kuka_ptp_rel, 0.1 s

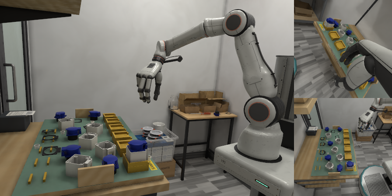R joints 76 18 92 6 98 -139, 302 -451 175, -2 1 -100, 91 42 -1, 57, tips 22 28 176, 33 107 178, 9 107 177, -14 57 92, -30 56 83. Torso joints 471. Base. Camera 835 445 380, -48 -85 -19, -87 48 5

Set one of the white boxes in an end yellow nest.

PTP_REL {A1 -2.77, A2 2.53, A3 -2.73, A4 0.01, A5 0.00, A6 0.32}
GRIP(68.3)
